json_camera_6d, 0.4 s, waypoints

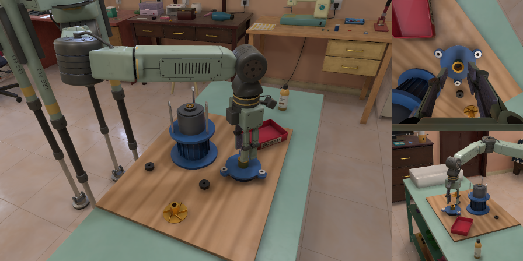R 131 50 729, 6 81 58, 36 52 -77, 43. Base. Camera 572, -6 -81 -58
{"arm": {"position": [0.131, 0.050, 0.729], "rotation": [0.929, -0.261, 0.261, 0.364, 0.524, -0.770], "gripper": 0.043}, "base": [0.000, 0.000, 0.000]}

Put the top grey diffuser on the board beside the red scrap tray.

{"arm": {"position": [0.090, -0.064, 0.674], "rotation": [0.929, -0.261, 0.262, 0.364, 0.523, -0.770], "gripper": 0.048}, "base": [0.000, 0.000, 0.000]}
